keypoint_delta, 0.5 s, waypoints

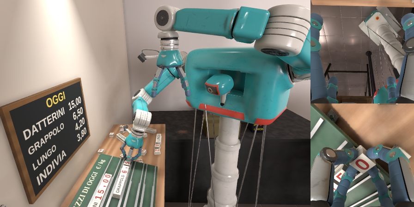R -145 503 737, -36 93 2, 93 36 -6, 23, tips 0 -17 122, 18 0 123, 0 18 122, -17 0 123. L 44 142 583, 0 100 0, -68 0 73, 126, tips 0 73 123, 73 0 123, 0 -73 123, -73 0 123. Base. Camera 573, -1 31 95, 100 4 0

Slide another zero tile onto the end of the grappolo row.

R488499467533514497507499499t500508496i488500494m500487494r512500494 L500500500
